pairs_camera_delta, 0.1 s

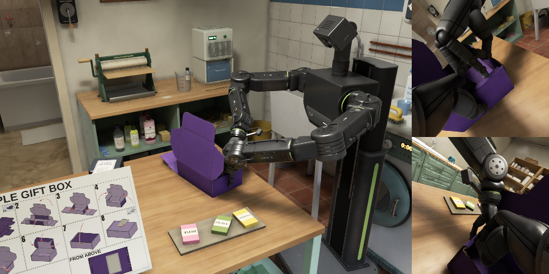R 113 117 1398, 1 99 11, -49 10 -87, 0, tips 18 37 68, 14 40 104, 5 37 62, -8 34 56, -19 32 50. L 84 178 1391, 8 89 44, 56 32 -76, 4, tips 12 -31 104, 18 -49 105, 4 -48 103, -10 -48 101, -23 -47 92. Base. Camera 765, -3 -91 -41

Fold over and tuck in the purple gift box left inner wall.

R: position x=+0 y=+15 z=+6 rotation rx=+0.9 ry=+0.3 rz=-0.5 thumb thumb_x=+0 thumb_y=+0 thumb_z=+0 index index_x=-1 index_y=+6 index_z=+1 middle middle_x=+0 middle_y=+0 middle_z=+0 ring ring_x=+0 ring_y=+0 ring_z=+1 little little_x=+0 little_y=+0 little_z=+0 | L: position x=-1 y=+1 z=+1 rotation rx=+0.1 ry=+0.1 rz=-0.1 grip=-4 thumb thumb_x=+1 thumb_y=-16 thumb_z=-6 index index_x=-1 index_y=+10 index_z=-4 middle middle_x=+0 middle_y=+6 middle_z=-3 ring ring_x=+0 ring_y=+2 ring_z=-1 little little_x=+1 little_y=+0 little_z=+0 | base forward=+0 left=+0 turn_left=+0.0
